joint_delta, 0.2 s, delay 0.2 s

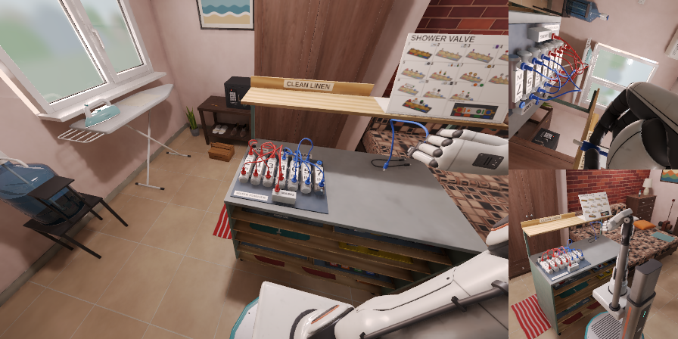R joints 52 18 89 31 123 133, 593 -248 1206, 92 22 -33, -21 98 7, 0, tips 24 52 154, 26 78 156, 9 64 89, -14 61 79, -32 59 72. Torso joints 470. Base. Head 14 43. Camera 16 176 1541, 71 17 -69, 23 -97 0

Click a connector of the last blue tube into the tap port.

R500501499498502499500t504524487i505477486m500500500r500500500l500500500 B578469500
